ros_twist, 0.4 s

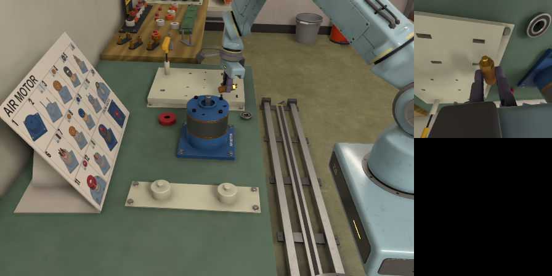R 448 -413 43, 11 7 -99, -34 94 3, 19. Base. Camera 463 624 574, 3 -81 -58, -100 -5 2

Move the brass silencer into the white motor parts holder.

twist: {linear: {x: 0.066, y: -0.147, z: -0.006}, angular: {x: 0.10, y: -0.30, z: 1.08}}
gripper: {position: 0.000}
cmd_vel: {linear: {x: 0.000, y: 0.000}, angular: {z: 0.000}}
